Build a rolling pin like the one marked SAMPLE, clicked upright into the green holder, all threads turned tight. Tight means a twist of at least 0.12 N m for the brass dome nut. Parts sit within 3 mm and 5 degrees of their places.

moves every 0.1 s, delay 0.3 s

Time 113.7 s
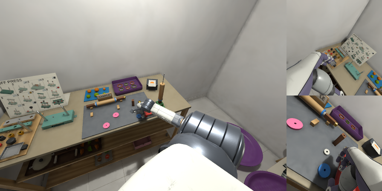C542 R492671383500600500462500592030t516516607i516578607m506544574r490540566l478539560e570621313 L357565255517558580598482492096t515512623i521394624m504394625r487393622l472396602e389596162 E451542

R500511500
R500507500
hold
hold
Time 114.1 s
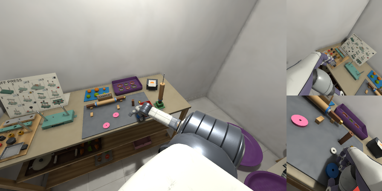C542 R489678382500600500462500592030t516516607i516578607m506544574r490540566l478539560e567624312 L357565255517558580598482492096t515512623i521394624m504394625r487393622l472396602e389596162 E451542

R500500500t500505499i500495500
hold
Rt500505500i500495501
Rt501503500i501495500
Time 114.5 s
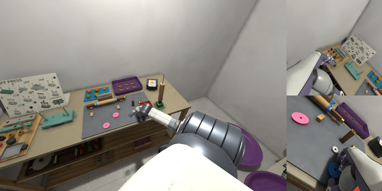C542 R489680382500600499462501592030t516516607i516578607m506544574r490540566l478539560e566624311 L357565255517558580598482492096t515512623i521394624m504394625r487393622l472396602e389596162 E451542

Rt500498500i500499500
Rt500501500i500498499m500500499r500500498l501501499
Rt500503499i500497498m500500497r500500497l501500497
Rt500504499r500500497l501500497
Rt501505499i501495499m500500497r500500497l501500497
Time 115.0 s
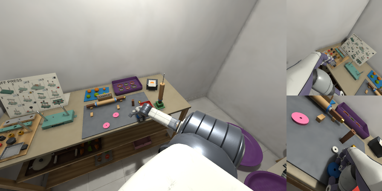C542 R489680382500600499462501592024t516519606i517573608m506544574r490540566l478539560e566624311 L357565255517558580598482492096t515512623i521394624m504394625r487393622l472396602e389596162 E451542

Rm500500497r500500497l501500497
Rm500500497r500500497
R500499500t500505499m500500497r500500497l500500498
R500494500m500500497r500500497l500500498
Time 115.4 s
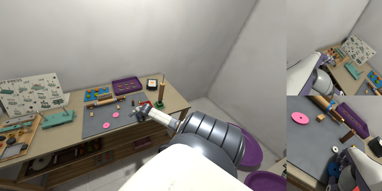C542 R489680382500600499462501592023t516521606i517572607m506544571r490540563l479539556e566624311 L357565255517558580598482492096t515512623i521394624m504394625r487393622l472396602e389596162 E451542

R501486501500501500500
R503475502500502500500m500500497r500501498l500501498
R507465503500504500500
R511457506500506500500e510489510
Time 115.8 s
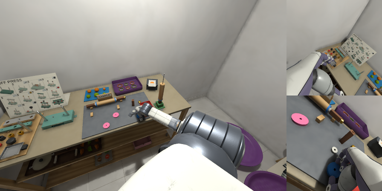C542 R489678382500600499462501593022t516521607i517572607m506544566r491540559l479539553e566624311 L357565255517558580598482492096t515512623i521394624m504394625r487393622l472396602e389596162 E451542

R515452509500508500500m500501499r499501499l500501499e510487512
R517450511500510500500e508487513
R518449510500511500500
R519448510500510500500r500502499l500501500
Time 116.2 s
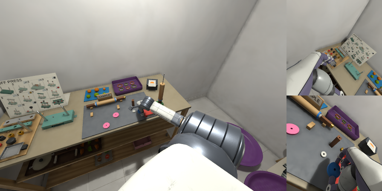C542 R492665384500600500467500595022t516521607i517572607m506544564r491541557l479540552e569621314 L357565255517558580598482492096t515512623i521394624m504394625r487393622l472396602e389596162 E451542

R519449510500510499500
R518448511500510499500
R517449511500510500500
R518448511500510500500
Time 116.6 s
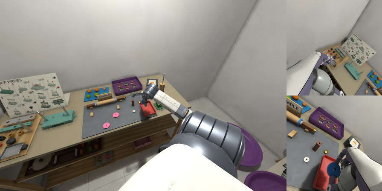C542 R501640388499600500484500599023t516521607i517572607m506545563r490542556l478542551e572616319 L357565255517558580598482492096t515512623i521394624m504394625r487393622l472396602e389596162 E451542

R518449510500510500500
R519448510500511499500
R519449511499511499500e504467526
R520450512499510500500e516452525
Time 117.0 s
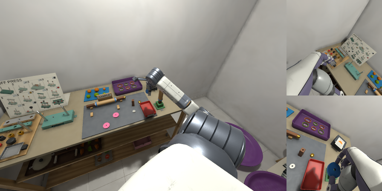C542 R508618393499600501499499600023t516521607i517572607m506545563r490543556l478542551e572610327 L357565255517558580598482492096t515512623i521394624m504394625r487393622l472396602e389596162 E451542

R522456513500509500500e524446518
R531468517500509500500e522460507
R538483521500508500500e514484498
R541495523500506500500
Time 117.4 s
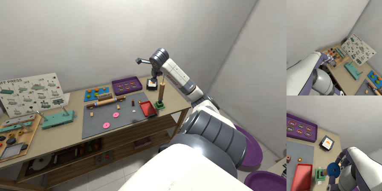C542 R517597398500600500514500599023t516521607i517572607m506545563r490543556l478542551e574596338 L357565255517558580598482492096t515512623i521394624m504394625r487393622l472396602e389596162 E451542

R541501523
R533503519
R522502513501501499500
R511500506501501499500
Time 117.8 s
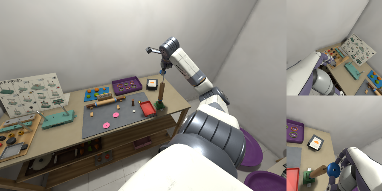C542 R533590407499600500524500597023t516521607i517572607m506545563r490543556l478542551e580586339 L357565255517558580598482492096t515512623i521394624m504394625r487393622l472396602e389596162 E451542

hold
R500500500
R500501500
R500501500
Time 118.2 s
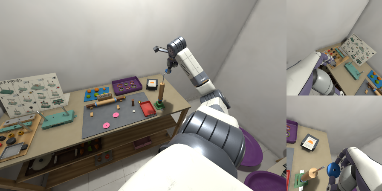C542 R541591411500600500525500597023t516521607i517572607m506545563r490543556l478542551e581589336 L357565255517558580598482492096t515512623i521394624m504394625r487393622l472396602e389596162 E451542

R496501501498500501500
R491502503496500503500
R487503505493500505500
R486505506493500505500
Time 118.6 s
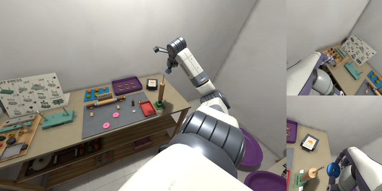C542 R541591411500600500525500597023t516521607i517572607m506545563r490543556l478542551e581589336 L357565255517558580598482492096t515512623i521394624m504394625r487393622l472396602e389596162 E451542

R490506504495500504500
R495508502497500502500
R499507501
R500506500
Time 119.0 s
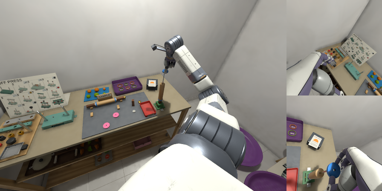C542 R535593413494599491525510596023t516521607i517572607m506545563r490543556l478542551e580585340 L357565255517558580598482492096t515512623i521394624m504394625r487393622l472396602e389596162 E451542

R500504500
R500503500
hold
hold
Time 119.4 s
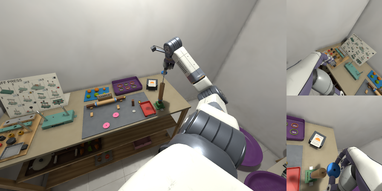C542 R535595413493599489525512596023t516521607i517572607m506545563r490543556l478542551e579586340 L357565255517558580598482492096t515512623i521394624m504394625r487393622l472396602e389596162 E451542

hold
R500502500500500501500
R500504500501500502500
R500504500502500505500
R500504500502500509500
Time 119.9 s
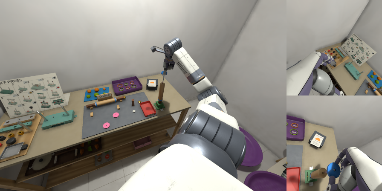C542 R535596413493599489525512596023t516521607i517572607m506545563r490543556l478542551e579586340 L357565255517558580598482492096t515512623i521394624m504394625r487393622l472396602e389596162 E451542

R501502500503500512500
R501501500503500512500
R500502499503500512500e498518489
R500502500503500512500
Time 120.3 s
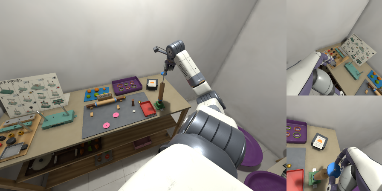C542 R535597413485599491524512596023t516521607i517572607m506545563r490543556l478542551e578591337 L357565255517558580598482492096t515512623i521394624m504394625r487393622l472396602e389596162 E451542

R500502500503500511500
R500501500503500509500
R499501500502500506500
R499501500501500503500
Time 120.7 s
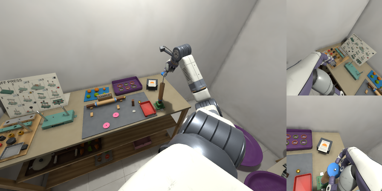C542 R534598414466594496521512597023t516521607i517572607m506545563r490543556l478542551e577599333 L357565255517558580598482492096t515512623i521394624m504394625r487393622l472396602e389596162 E451542

hold
R500500500
Rt502505498i500496500
hold
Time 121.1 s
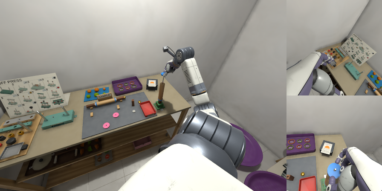C542 R534598414458591499520511597023t516521607i517572607m506545563r490543556l478542551e575603331 L357565255517558580598482492096t515512623i521394624m504394625r487393622l472396602e389596162 E451542

hold
R500504500
R500510500
R500520500
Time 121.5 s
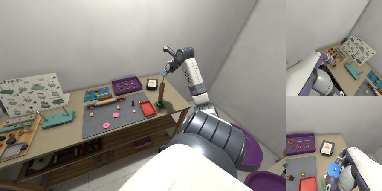C542 R534598414458591499520511597023t517521606i516572608m506545563r490543556l478542551e575604331 L357565255517558580598482492096t515512623i521394624m504394625r487393622l472396602e389596162 E451542

R500528500
R500531500
R500530500
R500525500
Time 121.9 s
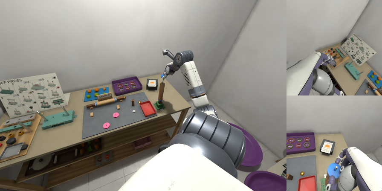C542 R534604414459591498520511597023t518521606i516572608m506545563r490543556l478542551e575606329 L357565255517558580598482492096t515512623i521394624m504394625r487393622l472396602e389596162 E451542

R499518500t499504499i501495498
R499510500
R500506500
hold
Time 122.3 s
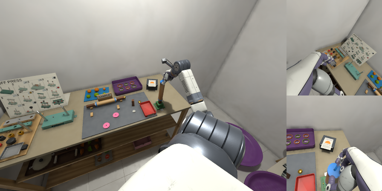C542 R534616414458591498520511597023t518521606i516572608m506545563r490543556l478542551e574612324 L357565255517558580598482492096t515512623i521394624m504394625r487393622l472396602e389596162 E451542

Rt500503499i500496499
Rt500501500i500499500
Rt500499500i500501500
Rt499497500i500504500
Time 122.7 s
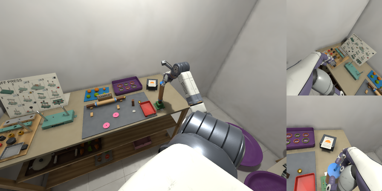C542 R534618414458591499520511597023t517521606i517572608m506545563r490543556l478542551e573613322 L357565255517558580598482492096t515512623i521394624m504394625r487393622l472396602e389596162 E451542

Rt499495500i499505500
R500500500500500501500i499505500m500499505r500498504l501498502
Rm500500506r500499504l501497503
Rm500500506r500498507l500499504
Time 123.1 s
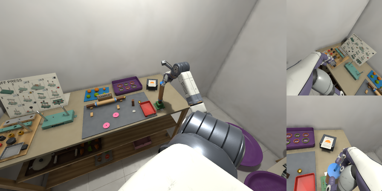C542 R534618414458591499520511597025t516520607i517574608m506545563r490543556l478542551e573613322 L357565255517558580598482492096t515512623i521394624m504394625r487393622l472396602e389596162 E451542

Rm500500505l500499503
Rm500499505r500500503
Rr500500502l500500502
Rr500500502l500500502
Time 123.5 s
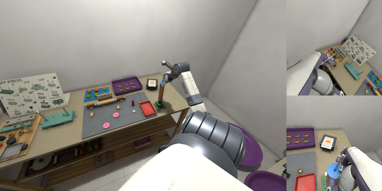C542 R534618414458591499520511597031t516516607i516579608m506545570r490541562l478540555e573613322 L357565255517558580598482492096t515512623i521394624m504394625r487393622l472396602e389596162 E451542

hold
R501499500t501505500i501495500r500500501l501500503
R505494499r500500501
R510489497
R521487493t500503500i500496500
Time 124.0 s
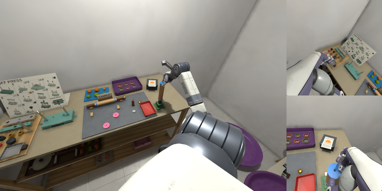C542 R534618414458591499520511597030t516516607i516579608m506544574r490540565l478539558e573613322 L357565255517558580598482492096t515512623i521394624m504394625r487393622l472396602e389596162 E451542

R529489488t500499499i500498499
R524497480500502500500t500501499i501496498m500500498r500500498l500500498
R511506472501504500500t500498500i500499500m500500501r499500500l500500499
R496515465501506500500t500501500i500497500m500500499r500500499l500500499
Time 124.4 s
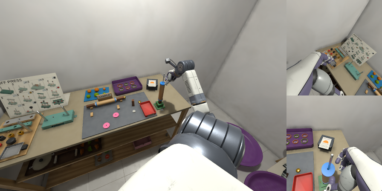C542 R540614412458591499520511597022t517522607i517572608m506544574r490540566l479539560e575612322 L357565255517558580598482492096t515512623i521394624m504394625r487393622l472396602e389596162 E451542

R484522461501507500500i500500501m500500501r500500501l500500501
R476527463502508500500t500504499i500498499m500500499r500500499l500500499
R472528469502509500500t500501500i500502500m500500501r500500501l500500501e487522463
R468530477502509501500e483519469
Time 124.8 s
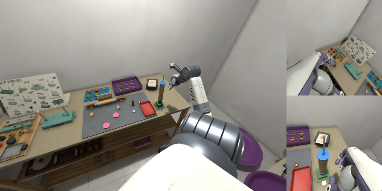C542 R544616401458591502526510596021t517521606i517570607m506544574r490540565l479539559e576618311 L357565255517558580598482492096t515512623i521394624m504394625r487393622l472396602e389596162 E451542

R465531484502510501500e478518475
R461533492502510501500
R458534498502510500500
R457534503502510500500
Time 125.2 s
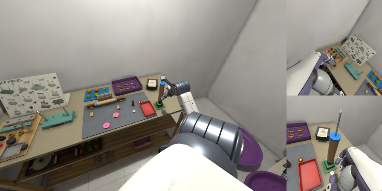C542 R533628388458590511538507592019t517523606i517571607m506544574r490540566l478539559e570628295 L357565255517558580598482492096t515512623i521394624m504394625r487393622l472396602e389596162 E451542

R456534505502511501500
R455535506503511501500e466509498
R455534506503511500500e481503508
R456534506503511500500e484501514
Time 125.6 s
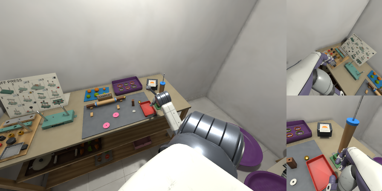C542 R513644387460589521553504585020t516523606i517571607m506544574r490540566l478539560e557635289 L357565255517558580598482492096t515512623i521394624m504394625r487393622l472396602e389596162 E451542

R457533506503511501500e480500516
R460531505502510501500e477500515
R465527505502508500500e479499516
R475519503501506500500e484499512
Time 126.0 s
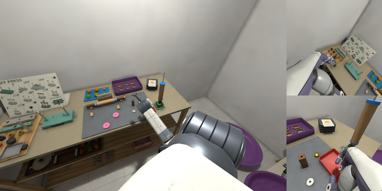C542 R494659390464588531566501575020t516523606i517571607m506544574r490540566l478539560e545638291 L357565255517558580598482492096t515512623i521394624m504394625r487393622l472396602e389596162 E451542

R486511502501504501500
R494505501
hold
hold
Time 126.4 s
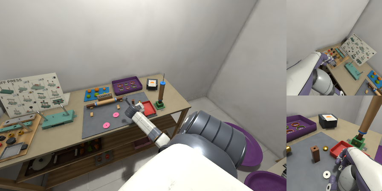C542 R481669392467587537574500567020t517523606i517571607m506544574r490540566l478539560e537637297 L357565255517558580598482492096t515512623i521394624m504394625r487393622l472396602e389596162 E451542

hold
R498504502
R496509505
R494514507
R493517507
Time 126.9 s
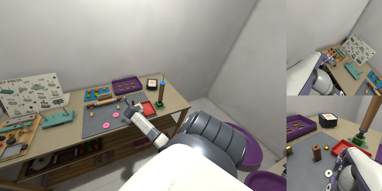C542 R480669392467587538575500566020t516523606i517571607m506544574r490540566l478539560e535637298 L357565255517558580598482492096t515512623i521394624m504394625r487393622l472396602e389596162 E451542

R495517505
R498514503
R500510501
R500507500
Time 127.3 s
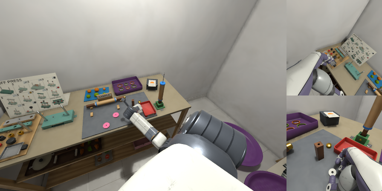C542 R477675394467587537575500566020t516523606i517571607m506544574r490540566l478539560e532637299 L357565255517558580598482492096t515512623i521394624m504394625r487393622l472396602e389596162 E451542

hold
hold
Rt501505500i500495500
hold
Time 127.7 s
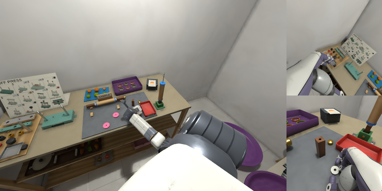C542 R477679395467586538575500566020t516523606i517571607m506544574r490540566l478539560e531637299 L357565255517558580598482492096t515512623i521394624m504394625r487393622l472396602e389596162 E451542

Ri501495500
Ri500495500
Rt500501500i500495500
Ri500498500
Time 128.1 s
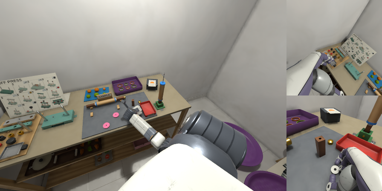C542 R477680395467586537575500566015t517526606i517568607m506544574r490540566l478539560e531637299 L357565255517558580598482492096t515512623i521394624m504394625r487393622l472396602e389596162 E451542

Rt500500499i500499499r500500499l500500499
Rt500503498i501497498m500500497r500500497l501500497
hold
Rt500504499i500495499m500500497r500500497l501501497
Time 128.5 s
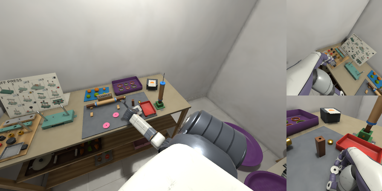C542 R477680395467587537575500566012t517527606i518564608m506544574r490540566l478539560e531637299 L357565255517558580598482492096t515512623i521394624m504394625r487393622l472396602e389596162 E451542

Ri500495499m500500497r500500497
Rm500500497r500500497l500500498
Rm500500497r500500497l500500498
R500499500m500500497r500500497l500500498
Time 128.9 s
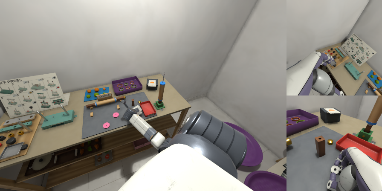C542 R477680395467587537575500566010t518529606i518564607m506544571r490540563l479539557e531637299 L357565255517558580598482492096t515512623i521394624m504394625r487393622l472396602e389596162 E451542

R500494500
R501486500m500500497r500501498l500501498
R505475501500501500500
R510466503500502500500e507498506
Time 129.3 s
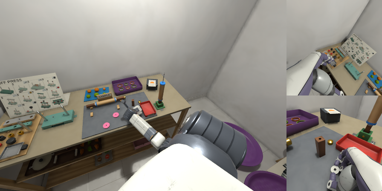C542 R477679395467587537575500566010t518529606i518564608m506544567r490540559l479540554e531637299 L357565255517558580598482492096t515512623i521394624m504394625r487393622l472396602e389596162 E451542

R517459505500503500500m500501498r499501499l500501499e510497508
R523454505500504499500e510497508
R527452506500504500500e509497509
R527452506499504500500r500501499e508496512
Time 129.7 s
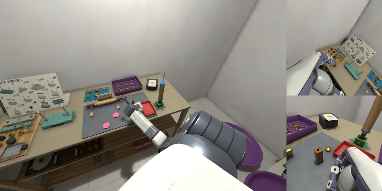C542 R479670396467587538576500565010t518529606i518564608m506544564r490541558l478541552e533637300 L357565255517558580598482492096t515512623i521394624m504394625r487393622l472396602e389596162 E451542

R528451506499505500500e507494515
R528451506500505500500e505493517
R528451507500505500500e504492519
R528452506500505499500e503490522
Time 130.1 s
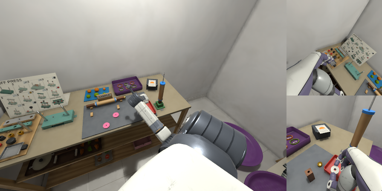C542 R491647398470587540580500560010t518529606i518564608m506545563r490542556l478542551e537635304 L357565255517558580598482492096t515512623i521394624m504394625r487393622l472396602e389596162 E451542

R527451507500505499500e503488524
R528451507500505500500i501494497r500501499e502486526
R527452506500505500500e502484527
R528451506500505500500e503482529
